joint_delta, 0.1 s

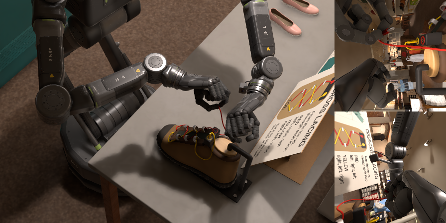R joints 68 39 -82 116 -14 -55 43, 566 -64 279, 86 -11 -49, 41 73 55, 0, tips 18 39 105, 19 51 107, 7 45 63, -10 42 56, -22 42 51. L joints 95 6 -121 47 38 33 10, 689 -102 283, 75 -50 -43, 39 87 -31, 5, tips 17 -32 106, 18 -62 108, 6 -43 74, -10 -40 67, -21 -39 60. Torso joints 327. Base. Camera 1059 -810 1591, -38 40 -84, 69 72 3

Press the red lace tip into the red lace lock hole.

R527533438478413595442500t503517488i504484487m500500500r500500500l501499501 L501500500500500500500501t500500500i500500500m500500500r500500500l500500500 B500500500
